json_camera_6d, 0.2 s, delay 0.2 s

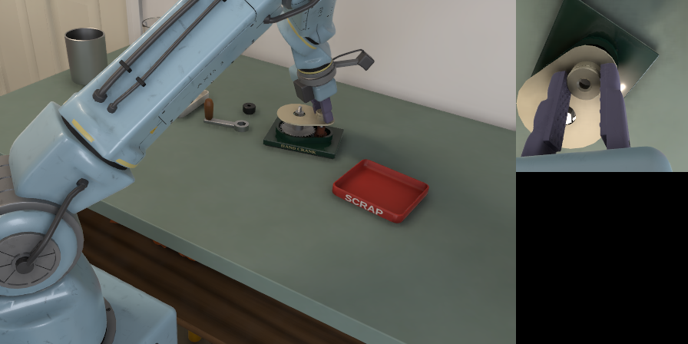R 130 -110 1000, 26 70 66, 44 52 -73, 25. Base. Camera 527, 6 -83 -55
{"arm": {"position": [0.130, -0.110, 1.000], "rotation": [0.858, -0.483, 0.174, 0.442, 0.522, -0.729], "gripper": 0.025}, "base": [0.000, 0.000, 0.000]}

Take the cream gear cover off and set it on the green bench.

{"arm": {"position": [0.113, -0.121, 0.957], "rotation": [0.859, -0.482, 0.174, 0.441, 0.522, -0.730], "gripper": 0.000}, "base": [0.000, 0.000, 0.000]}
